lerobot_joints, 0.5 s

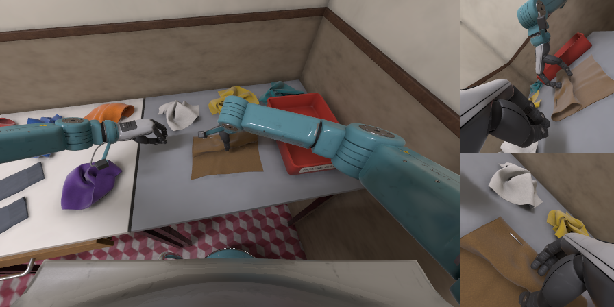R joints 68 9 -81 81 36 -76 64, 523 16 37, -16 -3 -99, 97 16 -16, 39, tips 15 20 124, 21 74 125, 4 74 125. L joints 85 64 -113 95 -1 21 66, 504 227 78, 25 -35 -90, -43 80 -43, 0, tips 13 -40 124, 22 -48 125, 4 -50 125. Torso joints 294. Base. Head 0 57. Camera 143 0 555, 54 0 -84, 0 -100 0
{"right_j1.pos": 68.1, "right_j2.pos": 9.4, "right_j3.pos": -80.9, "right_j4.pos": 81.1, "right_j5.pos": 35.6, "right_j6.pos": -75.8, "right_j7.pos": 63.8, "right_grip.pos": 41, "right_thumb_x.pos": 14.7, "right_thumb_y.pos": 19.8, "right_thumb_z.pos": 124.1, "right_index_x.pos": 21.3, "right_index_y.pos": 74.2, "right_index_z.pos": 125.5, "right_middle_x.pos": 3.9, "right_middle_y.pos": 73.6, "right_middle_z.pos": 125.1, "left_j1.pos": 85.1, "left_j2.pos": 63.5, "left_j3.pos": -112.6, "left_j4.pos": 95.3, "left_j5.pos": -1.3, "left_j6.pos": 20.5, "left_j7.pos": 66.1, "left_grip.pos": 0, "left_thumb_x.pos": 13.0, "left_thumb_y.pos": -40.2, "left_thumb_z.pos": 123.8, "left_index_x.pos": 22.2, "left_index_y.pos": -48.1, "left_index_z.pos": 124.9, "left_middle_x.pos": 3.9, "left_middle_y.pos": -49.6, "left_middle_z.pos": 124.9, "t1.pos": 293.7, "forward.pos": 0.0, "left.pos": 0.0, "turn_left.pos": 0.0, "pan.pos": 0.0, "tilt.pos": 57.3}

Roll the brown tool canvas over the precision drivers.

{"right_j1.pos": 68.6, "right_j2.pos": 10.0, "right_j3.pos": -82.1, "right_j4.pos": 82.4, "right_j5.pos": 36.0, "right_j6.pos": -75.8, "right_j7.pos": 65.2, "right_grip.pos": 41, "right_thumb_x.pos": 14.9, "right_thumb_y.pos": 20.2, "right_thumb_z.pos": 124.1, "right_index_x.pos": 21.3, "right_index_y.pos": 73.5, "right_index_z.pos": 125.4, "right_middle_x.pos": 3.9, "right_middle_y.pos": 74.1, "right_middle_z.pos": 125.1, "left_j1.pos": 85.1, "left_j2.pos": 63.5, "left_j3.pos": -112.6, "left_j4.pos": 95.4, "left_j5.pos": -1.3, "left_j6.pos": 20.5, "left_j7.pos": 66.2, "left_grip.pos": 0, "left_thumb_x.pos": 14.0, "left_thumb_y.pos": -44.2, "left_thumb_z.pos": 122.8, "left_index_x.pos": 22.5, "left_index_y.pos": -50.5, "left_index_z.pos": 125.0, "left_middle_x.pos": 4.0, "left_middle_y.pos": -49.0, "left_middle_z.pos": 125.2, "t1.pos": 293.5, "forward.pos": 0.0, "left.pos": -0.1, "turn_left.pos": 0.0, "pan.pos": 0.0, "tilt.pos": 57.3}
